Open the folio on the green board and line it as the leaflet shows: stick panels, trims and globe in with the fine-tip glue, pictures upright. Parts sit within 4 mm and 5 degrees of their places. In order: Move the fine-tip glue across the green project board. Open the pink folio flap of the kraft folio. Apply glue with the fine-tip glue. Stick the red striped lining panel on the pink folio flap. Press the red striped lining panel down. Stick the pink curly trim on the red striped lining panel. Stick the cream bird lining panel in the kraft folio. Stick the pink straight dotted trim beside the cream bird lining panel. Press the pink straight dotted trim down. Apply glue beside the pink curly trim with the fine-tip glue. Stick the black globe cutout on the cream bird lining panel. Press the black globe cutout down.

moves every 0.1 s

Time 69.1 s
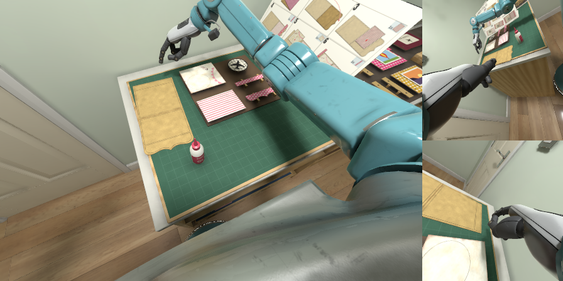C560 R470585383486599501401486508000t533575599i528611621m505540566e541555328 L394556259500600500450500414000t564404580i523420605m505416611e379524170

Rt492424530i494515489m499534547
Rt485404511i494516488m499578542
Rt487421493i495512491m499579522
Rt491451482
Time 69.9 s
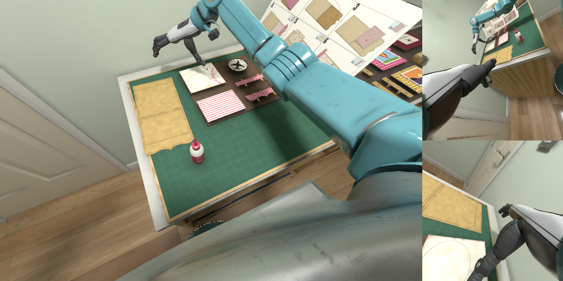C560 R470585383486599501401486508096t517464608i521630607m504630609e541555328 L394556259500600500450500414000t564404580i523420605m505416611e379524170

Rt497500498 Lt499499499i500489506m500495503
Rt498500499 Lt496496497i502466507m500475509
Lt497495495i503447496m500453506
Lt495495497i503456491m500443491
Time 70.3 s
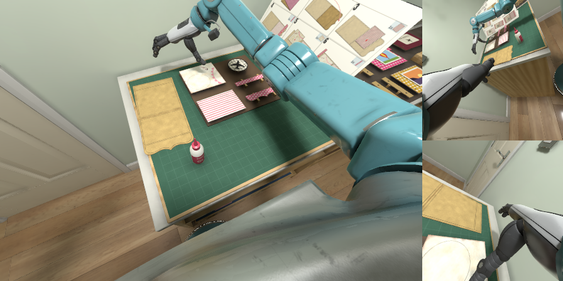C560 R470585383486599501401486508096t515464606i521630607m504630608e541555328 L394556259500600500450500414008t562400576i525376610m505380621e379524170

Lt495496498i502472486m500462488
Lt495497500i501488490m500481487
Lt496498500i500497497m500493493
Lt498502504i500505505m500510507
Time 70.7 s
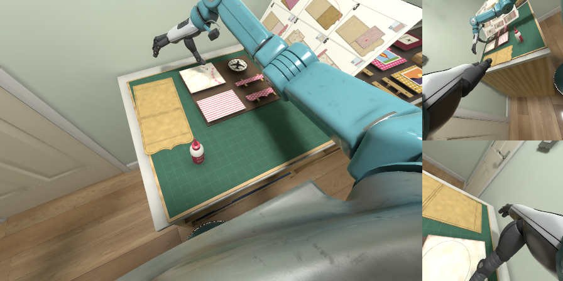C560 R470585383486599501401486508096t515464606i521630607m504630608e541555328 L394556259500600500450500414028t556397576i527359599m505351606e379524170

Lt496509511i501515513m500563520
Lt490516515i502526519m500603491
Lt481521514i502521514m501592449
Lt481517511i502513508
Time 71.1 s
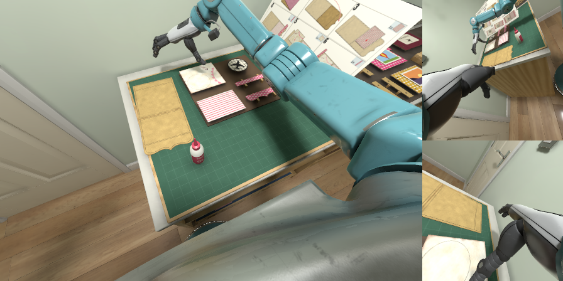C560 R470585383486599501401486508096t515464606i521630607m504630608e541555328 L394556259500600500450500414000t541415592i529383618m505459586e379524170

Lt488509503i501507504
Li500506503
Lt499502500m500499494
R500498500 L500499500t500502500
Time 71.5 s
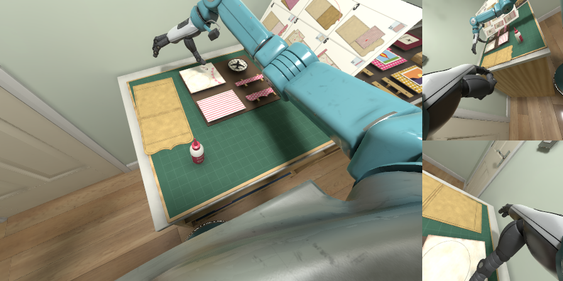C560 R470585383486599500401486508096t515464606i521630607m504630608e541555328 L394556259500600500450500414000t533421594i529390621m506461566e379524170

R500491499e498494497 L500493499t499502500e501490499
R500482499501500501500e493484493 L500484499e502480498
R501476499e489474491 L500477498e501475498
R501476500e488469491 L501475499e500476500
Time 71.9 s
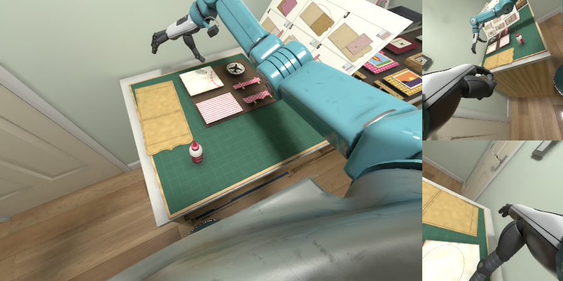C560 R469583386485599501401485508096t515464606i521630607m504630608e538556329 L393555261500600500450500414000t532422594i529390621m505460564e378524173

R500481500e488469492 L500479501e499479501
R499487501500500499500e488473493 L499486502e499483501
R499496501e491485495 Le499490501
Re495496498 L500500501
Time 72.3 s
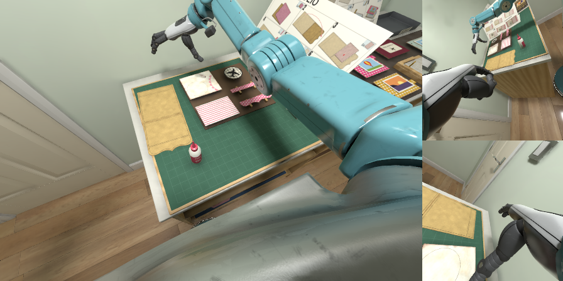C560 R468586389486599501401486507096t515464606i521630607m504630608e532551328 L391557264500600500450500414000t532422594i529390621m505460564e377524176

hold
hold
hold
R507501486495503502500t500503502i500497502m500497502
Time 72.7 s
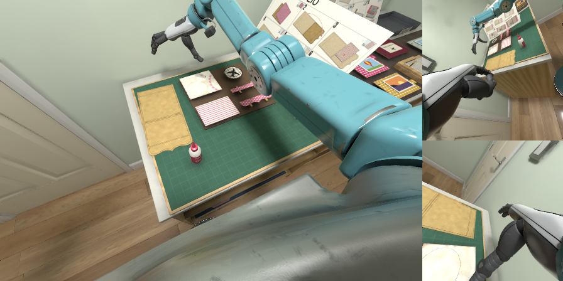C560 R468585388486599501401486508096t515464606i521630607m504630609e532551328 L391557264500600500450500414000t532422594i529390621m505460564e377524176

R513504472490505504500t500508507i500492507m500492507
R519507462486508505500t500512510i500489510m500488510
R520506458482511507500t500510508i500489509m500488509
R521507456479512508500t500508505i500487508m500488508
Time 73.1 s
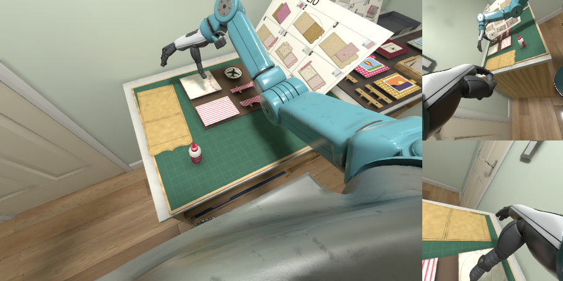C560 R475588371476595482405481525096t515475616i521618617m504617619e543571322 L391557264501600500450500414000t532422594i529390621m505460564e377524176

R522507456479511508500t500505503i500486508m500488507
R523507455480510507500t500504502i500488506m500488505
R522508455480510507500t500504502i500489505m500488503
R521508455480510507500t500505502i500489502m500489501
